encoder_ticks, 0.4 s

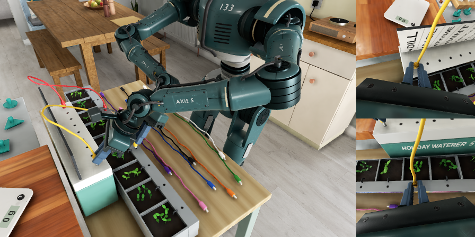R joints 73 3 -100 92 31 -80 88, 487 82 109, 64 6 -76, 17 -98 7, 12. L joints 89 40 -103 86 69 -40 33, 635 160 179, 58 -27 -77, -43 -90 0, 12. Torso joints 465. Base. Camera 727 670 673, -45 -65 -61, -82 57 0
2877,2083,910,3097,2404,1132,3052,12,3061,2503,871,3029,2836,1592,2420,12,465,0,0,2048

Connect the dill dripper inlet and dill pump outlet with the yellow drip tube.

2862,2079,895,3076,2392,1154,3057,0,3036,2492,868,3006,2831,1610,2415,0,465,0,0,2048
